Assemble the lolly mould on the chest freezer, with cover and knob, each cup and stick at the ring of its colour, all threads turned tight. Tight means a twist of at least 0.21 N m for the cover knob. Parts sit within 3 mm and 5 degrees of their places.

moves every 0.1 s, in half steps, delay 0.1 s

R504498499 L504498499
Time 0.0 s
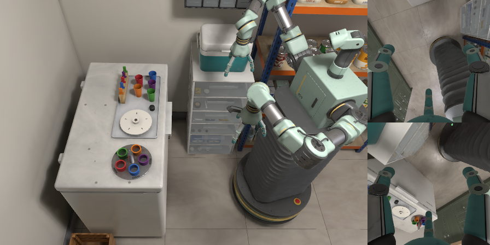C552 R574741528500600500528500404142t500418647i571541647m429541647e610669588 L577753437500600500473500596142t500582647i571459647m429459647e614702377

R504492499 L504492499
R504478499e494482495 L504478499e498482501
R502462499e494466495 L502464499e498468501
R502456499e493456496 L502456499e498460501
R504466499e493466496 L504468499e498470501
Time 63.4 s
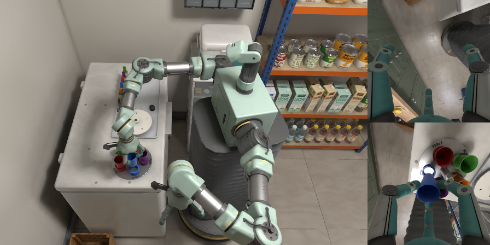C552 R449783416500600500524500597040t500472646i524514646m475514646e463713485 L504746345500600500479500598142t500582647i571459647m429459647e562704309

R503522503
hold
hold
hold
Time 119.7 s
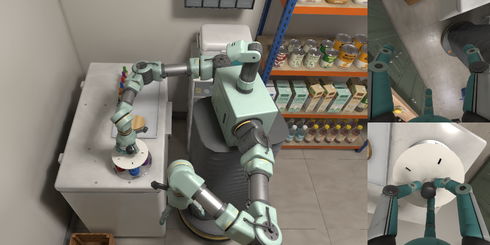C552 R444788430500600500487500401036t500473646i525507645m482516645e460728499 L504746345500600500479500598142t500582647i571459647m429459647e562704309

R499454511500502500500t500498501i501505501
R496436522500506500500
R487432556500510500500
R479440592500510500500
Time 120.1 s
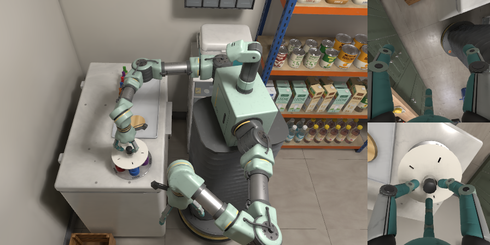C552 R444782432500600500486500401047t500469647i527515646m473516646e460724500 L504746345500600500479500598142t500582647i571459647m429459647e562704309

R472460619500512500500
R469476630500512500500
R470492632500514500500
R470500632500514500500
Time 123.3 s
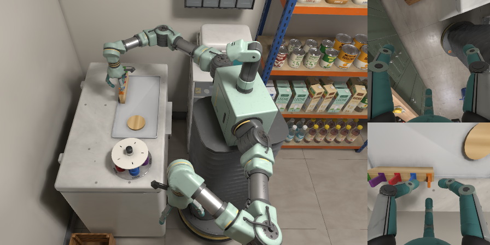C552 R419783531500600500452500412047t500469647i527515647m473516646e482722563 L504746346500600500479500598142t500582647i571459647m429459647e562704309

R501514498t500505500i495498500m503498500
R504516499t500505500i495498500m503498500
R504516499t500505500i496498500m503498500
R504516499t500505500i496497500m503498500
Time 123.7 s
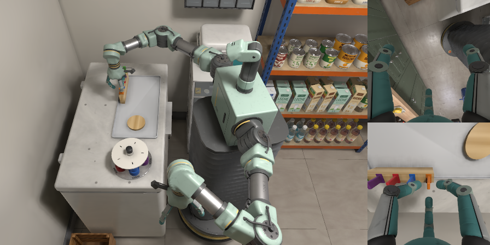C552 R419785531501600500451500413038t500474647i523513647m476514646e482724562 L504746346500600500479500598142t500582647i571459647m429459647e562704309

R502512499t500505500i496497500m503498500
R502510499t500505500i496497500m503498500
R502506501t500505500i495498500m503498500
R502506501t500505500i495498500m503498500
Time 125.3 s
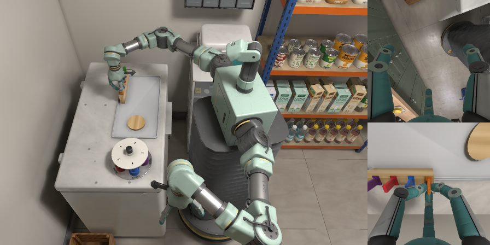C552 R418787531500600500451500413007t500488647i510506647m491506647e482724562 L504746346500600500479500598142t500582647i571459647m429459647e562704309

R512412476m512493492
R521422450
R530442418500494500500
R537462400500486500500
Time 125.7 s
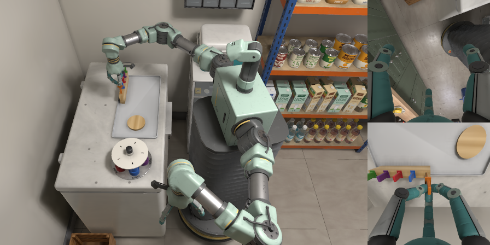C552 R420773527500600500451500413004t500490646i509506647m492505646e481718562 L504746346500600500479500598142t500582647i571459647m429459647e562704309

R539476391500472500500
R540484393500462500500
R537486400500456500500
R537488406500454500500
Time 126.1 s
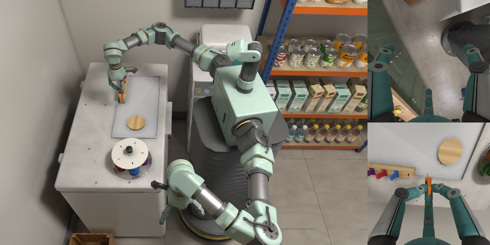C552 R426768509500600500464500407004t500490646i509506647m492505646e477715557 L504746346500600500479500598142t500582647i571459647m429459647e562704309

R533490413498454501500
R532490416498454501500
R530492418498454499500
R531490420499454498500
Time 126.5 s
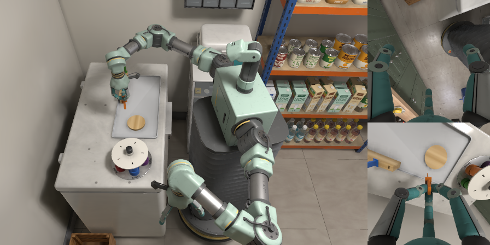C552 R432766492500600500491500400004t500490646i509506647m492505646e473714549 L504746346500600500479500598142t500582647i571459647m429459647e562704309

R530492423500454500500
R530492423500452500500
R531492420500452500500i487490491m511494493
R530490418498454501500
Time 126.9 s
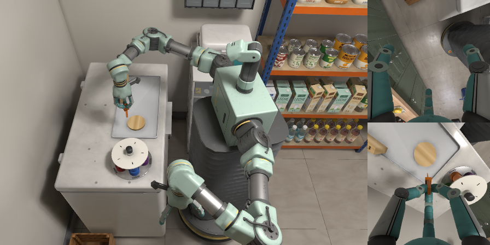C552 R437765478500600500520500402004t500490646i509506647m492505646e468712541 L504746345500600500479500598142t500582647i571459647m429459647e562704309

R532490416498454501500
R533490413498454501500
R536490408500454500500
R537490406500456500500
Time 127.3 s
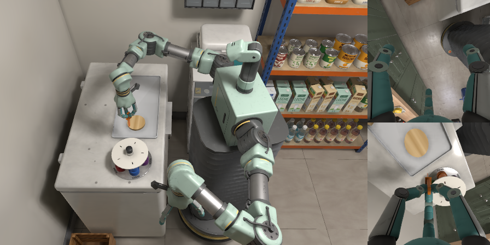C552 R442764462500600500548500412004t500490646i509506647m492505646e465710529 L504746345500600500479500598142t500582647i571459647m429459647e562704309

R534490411500464500500
R530494423498474501500
R519504451498486501500
R510514478
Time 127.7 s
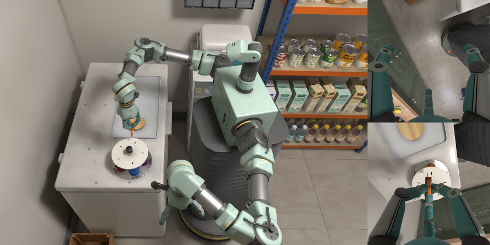C552 R447763446500600500567500425004t500490646i509506647m492505646e462708515 L504746345500600500479500598142t500582647i571459647m429459647e562704309

R504514499
hold
R501500504500500500500
hold
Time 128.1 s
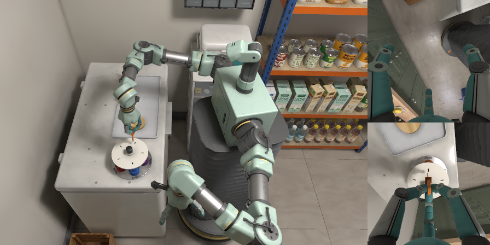C552 R448765443500600500569500427004t500490646i509506647m492505646e461710512 L504746345500600500479500598142t500582647i571459647m429459647e562704309

hold
R502500506501500496500i487489491m510494494
R498506509503502489500
R499510511503502489500
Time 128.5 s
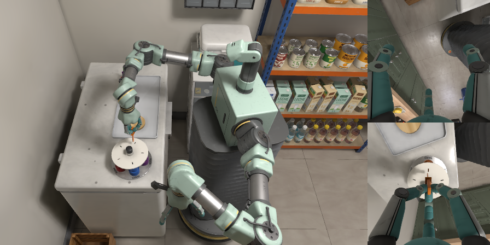C552 R448765443500600500569500427004t500490646i509505647m492505646e461710512 L504746345500600500479500598142t500582647i571459647m429459647e562704309

R500512508502502491500
R502508506
R501506504
hold
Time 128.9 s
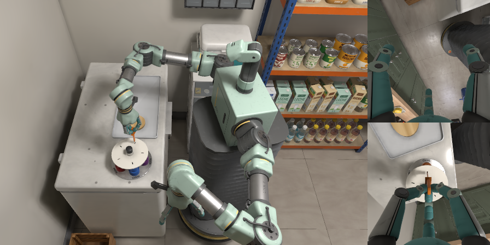C552 R448767444506600501568497427004t500490646i509505647m492505646e461711512 L504746345500600500479500598142t500582647i571459647m429459647e562704309

hold
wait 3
R503498503
R502498506
hold
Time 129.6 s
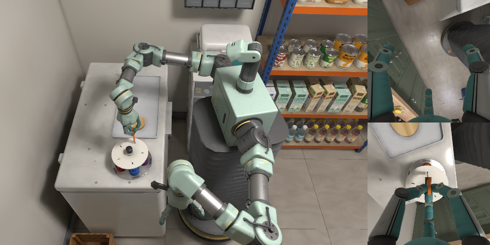C552 R448768444506600501568497427004t500490646i509505647m492505646e461711512 L504746345500600500479500598142t500582647i571459647m429459647e562704309

R501498504
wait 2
R502502501
R502504501
R502510501
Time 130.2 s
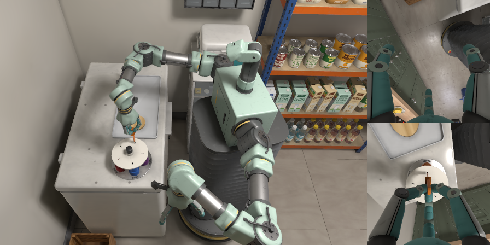C552 R448768444506600501568497427004t500490646i509505647m492505646e461711512 L504746345500600500479500598142t500582647i571459647m429459647e562704309

R503510503
R503512503
R503512503
hold
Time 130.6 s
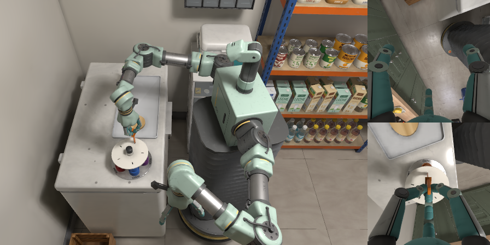C552 R448771444506600501568497427004t500490646i509505647m492505646e461713512 L504746345500600500479500598142t500582647i571459647m429459647e562704309

Rt501511494i487488490m509495494
hold
hold
hold
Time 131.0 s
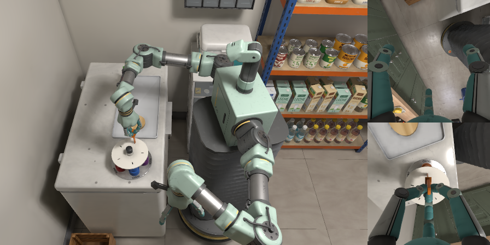C552 R448772444506600501568497427004t500490646i509505647m492505645e461714512 L504746345500600500479500598142t500582647i571459647m429459647e562704309

R501512502
R501528502
R501548502
R501554504
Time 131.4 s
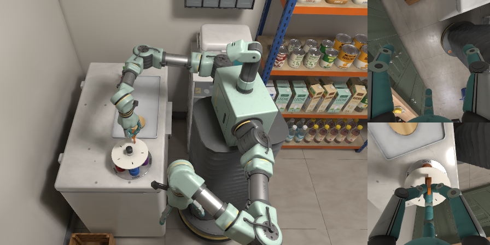C552 R448775444506600501568497427004t500490646i509505647m492505645e461715512 L504746345500600500479500598142t500582647i571459647m429459647e562704309

R503554503
R503546503
R502534501t501511494i488488491m508495495
R501524502
